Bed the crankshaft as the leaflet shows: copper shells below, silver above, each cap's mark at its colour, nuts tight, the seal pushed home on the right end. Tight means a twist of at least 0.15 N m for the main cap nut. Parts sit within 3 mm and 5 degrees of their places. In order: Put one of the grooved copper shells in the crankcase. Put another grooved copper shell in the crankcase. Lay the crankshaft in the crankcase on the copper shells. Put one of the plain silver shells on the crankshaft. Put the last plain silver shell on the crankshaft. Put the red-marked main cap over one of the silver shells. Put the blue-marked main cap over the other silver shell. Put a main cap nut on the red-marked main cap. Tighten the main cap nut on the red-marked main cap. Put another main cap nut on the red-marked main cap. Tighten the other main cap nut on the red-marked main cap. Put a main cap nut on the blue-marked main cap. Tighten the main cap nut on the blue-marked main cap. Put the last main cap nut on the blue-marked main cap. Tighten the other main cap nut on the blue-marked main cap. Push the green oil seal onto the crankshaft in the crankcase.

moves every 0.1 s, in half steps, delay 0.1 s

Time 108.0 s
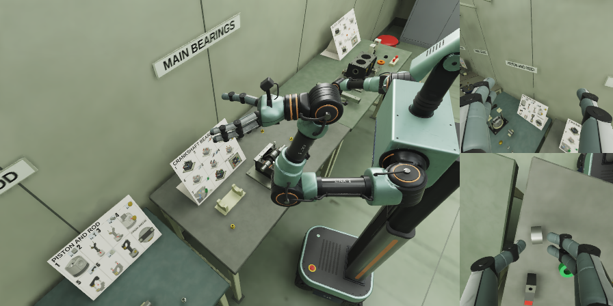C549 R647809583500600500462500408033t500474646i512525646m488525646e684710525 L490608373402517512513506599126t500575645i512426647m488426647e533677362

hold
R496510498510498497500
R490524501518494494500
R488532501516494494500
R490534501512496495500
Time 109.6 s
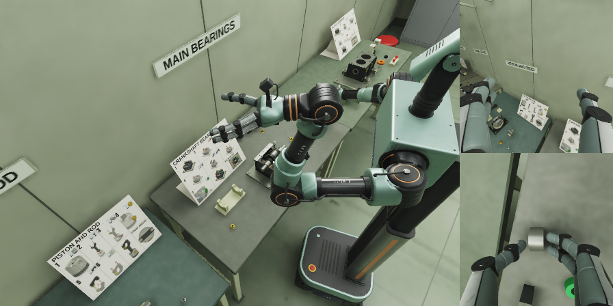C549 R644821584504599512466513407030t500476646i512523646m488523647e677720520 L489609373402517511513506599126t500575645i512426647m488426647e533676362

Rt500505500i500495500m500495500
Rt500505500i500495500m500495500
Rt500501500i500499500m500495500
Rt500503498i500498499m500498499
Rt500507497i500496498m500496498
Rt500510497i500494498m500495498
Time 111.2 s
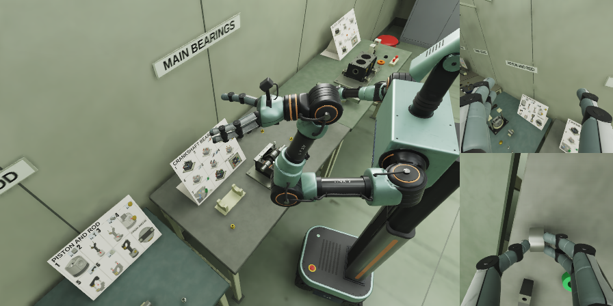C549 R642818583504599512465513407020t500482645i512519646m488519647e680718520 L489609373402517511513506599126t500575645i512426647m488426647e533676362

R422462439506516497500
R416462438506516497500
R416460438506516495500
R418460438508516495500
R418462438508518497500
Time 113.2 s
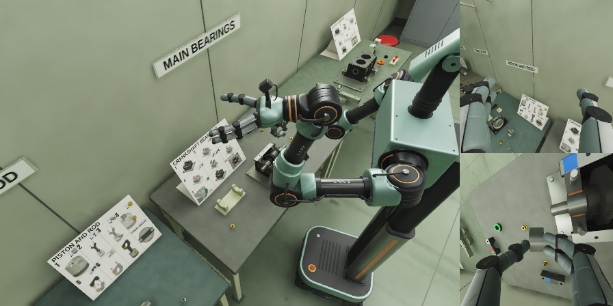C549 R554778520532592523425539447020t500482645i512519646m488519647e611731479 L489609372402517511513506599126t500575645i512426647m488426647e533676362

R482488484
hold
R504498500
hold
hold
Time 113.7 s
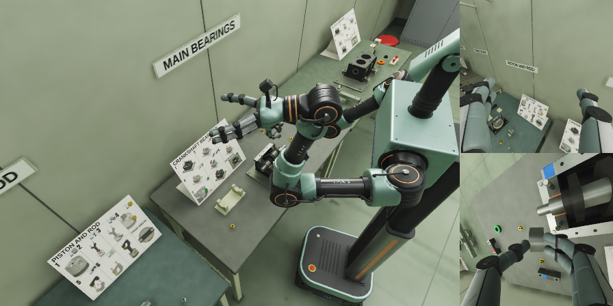C549 R549776515534591522424541450020t500482645i512519646m488519647e605727477 L489609372402517511513506599126t500575645i512426647m488426647e533676362

hold
R502500502t500507498i500493498m500493498
R502500504
hold
hold
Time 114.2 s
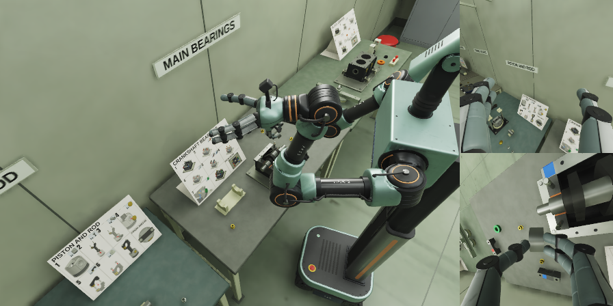C549 R549776516534591522424540450020t500481645i512518646m488518646e605726477 L489609372402517511513506599126t500575645i512426647m488426647e533676362

hold
hold
B499501504
B495502518
R504498498 B490504535
B485506550
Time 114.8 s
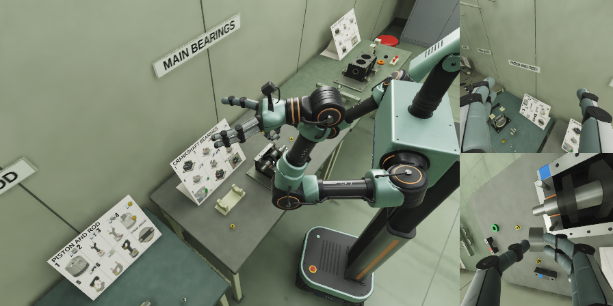C549 R545777512533592523425540447020t500481645i512518646m488518646e604727475 L491609367402517508509506599126t500575645i512426647m488426647e535676359

B482508559
R505492491502500500500 B482508561
B485506555
B488505544
B492503526
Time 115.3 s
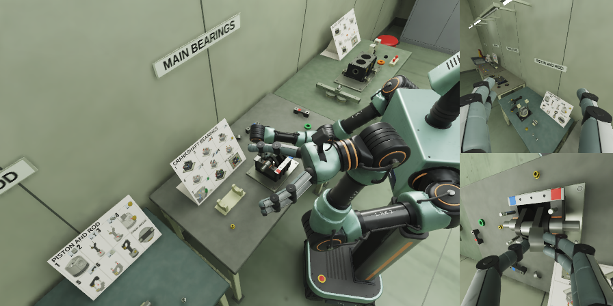C549 R533775479527591531438541433020t500481645i512518646m488518646e597727458 L511609324402516487488505599126t500575645i512426647m488426647e553676329

hold
hold
hold
hold
hold
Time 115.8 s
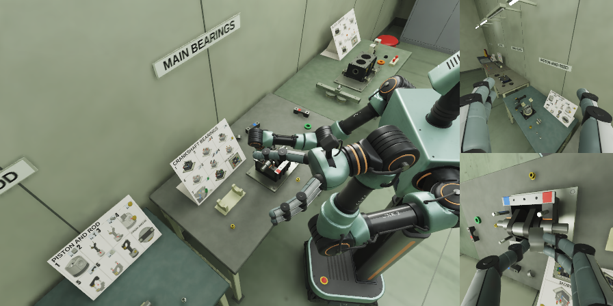C549 R531776477527591531440541431020t500481645i512518646m488518646e595726454 L512609323403517485485506599126t500575645i512426647m488426647e558676324

hold
hold
L502498504
hold
hold
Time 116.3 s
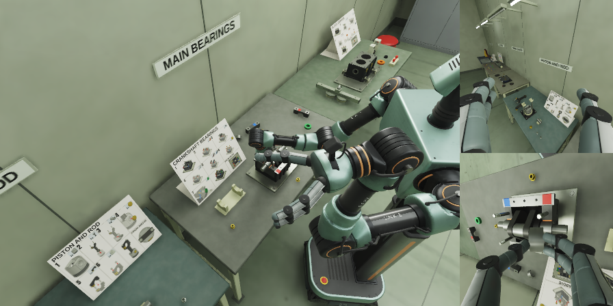C549 R532776476527591531440541431020t500481645i512518646m488518646e596726454 L513609321403517484485506599126t500575645i512426647m488426647e558676324

R504518502502500500500
R504538502
R504548502502498500500
R502548504502498500500
R504542502
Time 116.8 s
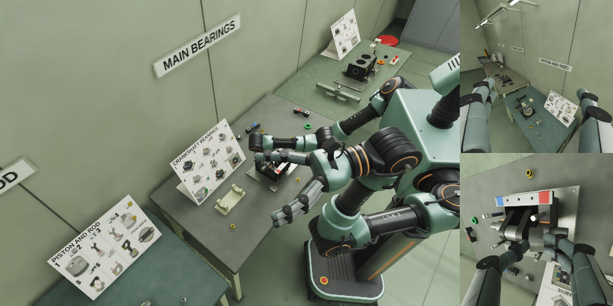C549 R532784477527591532441542431020t500481645i512518646m488518646e596726454 L513609322403517484485506599126t500575645i512426647m488426647e558676324

R504530502
R502518500
R502508500
R502504500
hold
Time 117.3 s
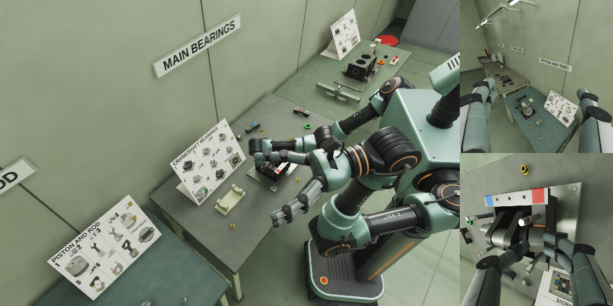C549 R532791477527591533441543431020t500481645i512518646m488518646e595726454 L513609322403517484485506599126t500575645i512426647m488426647e558676324

R502500502
hold
hold
Rt500506498i500496499m500495498
Rt500502500i500499500m500498500
Rt500499500i500501500m500501500
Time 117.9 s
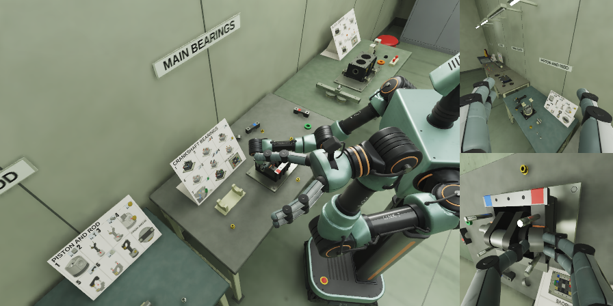C549 R532791477527591533441542431020t500481646i512518646m488518646e595725454 L513609321403517484485506599126t500575645i512426647m488426647e558676324

Rt500498500i500502500m500502500
Rt500497499i500504500m500504500
hold
hold
Ri500504501m500503500
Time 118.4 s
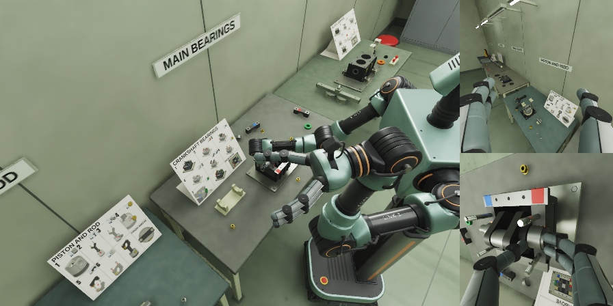C549 R532791477527591533441542431025t500477645i512519645m488520646e595725454 L513609322403517484485506599126t500575645i512426647m488426647e558676324

Ri500505501m500503500
R502492500
R502482498i500505502m500503501
R502470496498500504500i500502501m500501501
R502462498493500509500i500499500
R506460501479500516500m500499500
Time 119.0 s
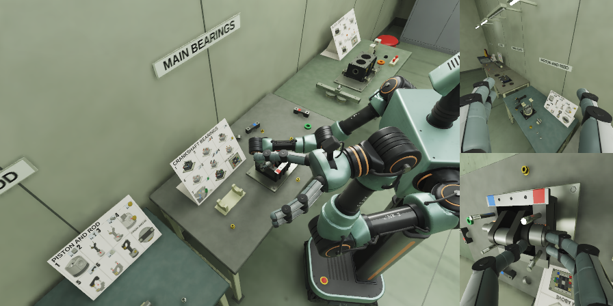C549 R531788476526591532440541431030t500477645i512524647m488524647e596726454 L513609322403517484485506599126t500575645i512426647m488426647e558676324

R509458507470500523500i500499500
R509460509468500525500
R509464509470498523500
R507472507476498518500
R504478504481500514500
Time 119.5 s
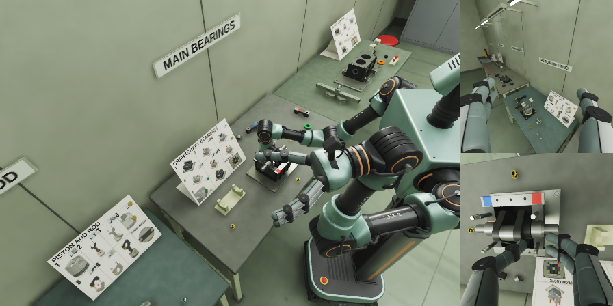C549 R532778477507599509436511424029t500477645i512523647m488523647e606734463 L513609322403517485485506599126t500575645i512426647m488426647e558676324

R502488500491500507500
R504496500496500502500
L504498498
hold
R502498504500504500500t500497500i500503500m500502500
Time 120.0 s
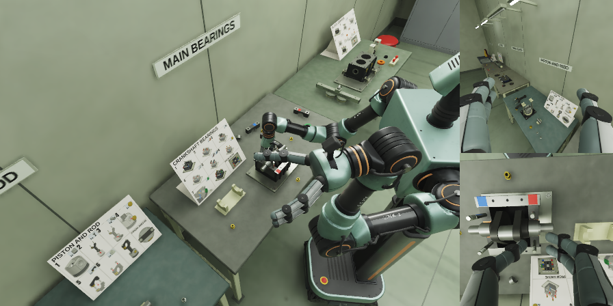C549 R532775477500600500436500423029t500477645i512523647m488523647e610735467 L513609322403517484485506599126t500575645i512426647m488426647e558676324

R510500517500520500500
R519502532500538500500i500502500
R529504549500558500500
R534504561500572500500
R537506569500582500500
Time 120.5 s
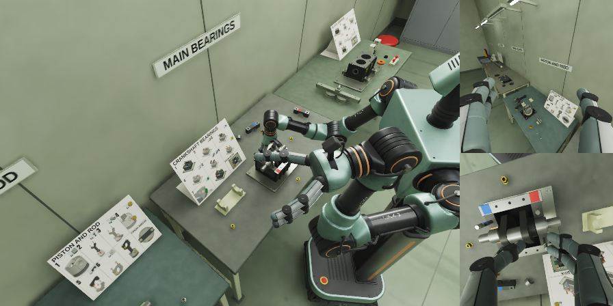C549 R535776483500600500418500443034t500474645i512525647m488525647e613736473 L513609322403517485485506599126t500575645i512426647m488426647e558676324

R537506569500582500500
R537506567500580500500
R537504567500582500500
R536504565500582500500
R536506565500582500500
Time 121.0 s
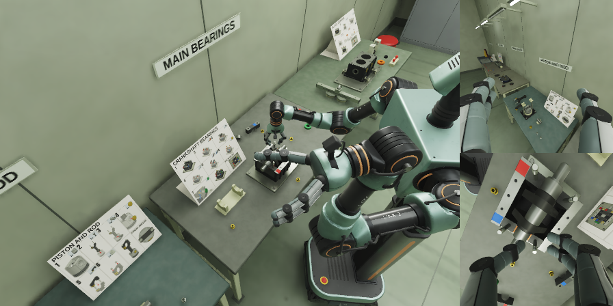C549 R545778502501600500401500516034t500474645i512525647m488525647e622734489 L513609322403517485485506599126t500575645i512426647m488426647e558676324

R537508567500582502500
R536512565500582502500
R534520561500580500500
R534530559500582500500
R534538557500582500500
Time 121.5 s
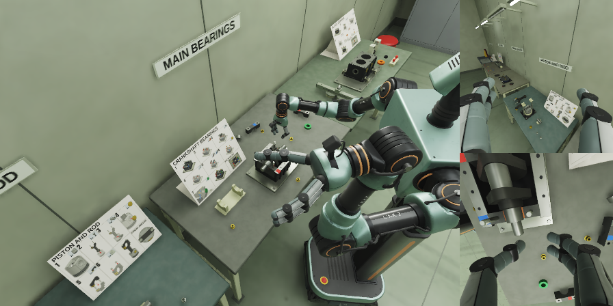C549 R554782519500600500439500580034t500474645i512525647m488525647e632729503 L513609322403517485485506599126t500575645i512426647m488426647e558676324

R529542551500582500500
R526546544502576500500
R522546536502570500500
R517538527502556502500
R512526517500540502500
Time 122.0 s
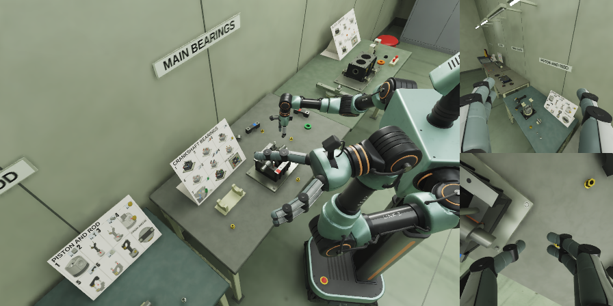C549 R561794533501600500508500600034t500474645i512525647m488525647e636726507 L513609322403517484485506599126t500575645i512426647m488426647e558676324

R507514509500522500500
R504502502
hold
R502496498
hold
